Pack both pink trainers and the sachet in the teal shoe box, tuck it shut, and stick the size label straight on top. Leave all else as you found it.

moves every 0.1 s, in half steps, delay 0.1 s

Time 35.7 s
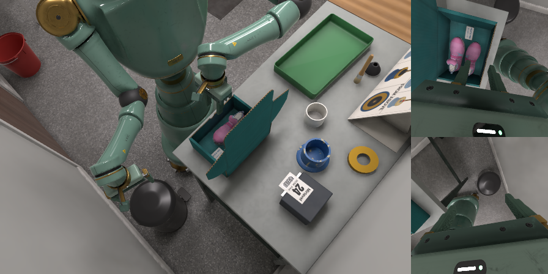C566 R411739308500600500414500449110e413708376 L479719368492598484428505569040e541667420

B479500528
B466499544
B460499552
B462499551
B471499539
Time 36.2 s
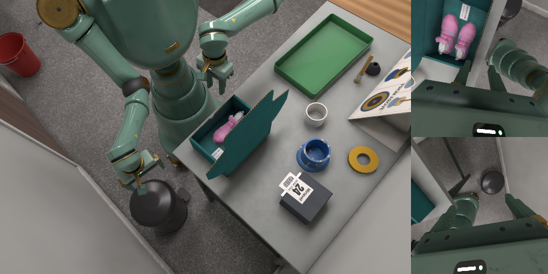C566 R422738320500600499422500438110e414708385 L481719388494598483420506559040e536667444

B484500521
hold
hold
hold
hold
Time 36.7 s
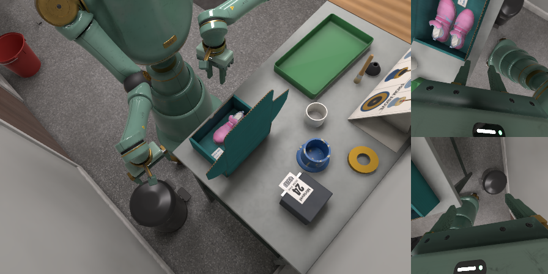C566 R426739324500600500425500434110e415708391 L481719395495598483416505555040e532667458

hold
hold
R502496496496498503500
R505490494495494506500
R508484489492492507500
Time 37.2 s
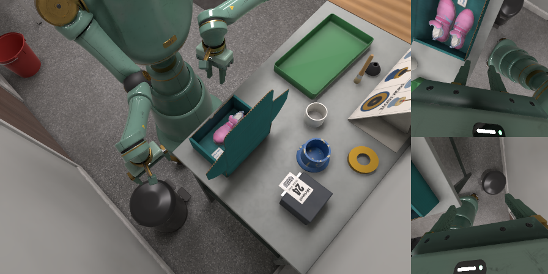C566 R426738323499600498426498433110e415708391 L481719396495598483417505555040e532667458

R513478484488490510500
R516472479482486513500
R522466475478484516500
R527458469476480516500
R534448466472478519500e515488497
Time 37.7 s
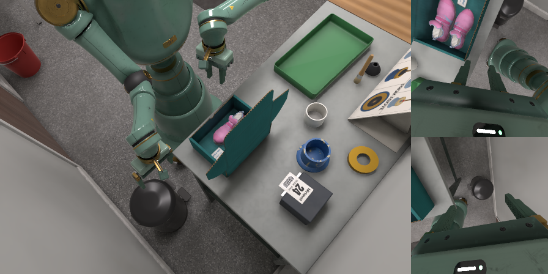C566 R431731318489598483436480426110e416707390 L481719396495598483417505555040e532667458

R541436465465476520500e518488500
R553424464459474522500
R563414466455472521500
R576402468449470520500
R587388476444466520500
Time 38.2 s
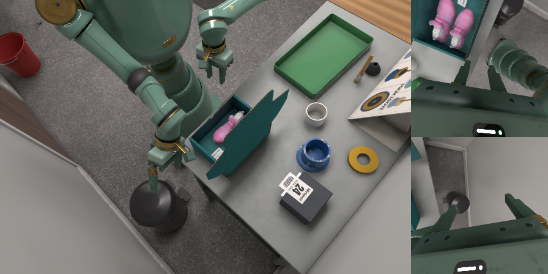C566 R443714309479584450458447427110e420704389 L481719396495598483417505555040e532667458

R601376488440464520500
R618362503434460517500
R634352525430454517500e517488502
R648346546424448521500e514490503
R649356565421444526500e506492497
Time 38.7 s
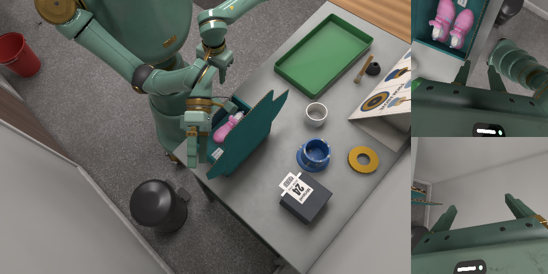C566 R476676309496533406495406467110e424700388 L481719396495598483417505555040e532667458

R640376574423444534500e498496490
R625402575427448541500e493498487
R612430570430452547500e490502485
R602452567432456552500e484504483
R593472565429462553500e482504479
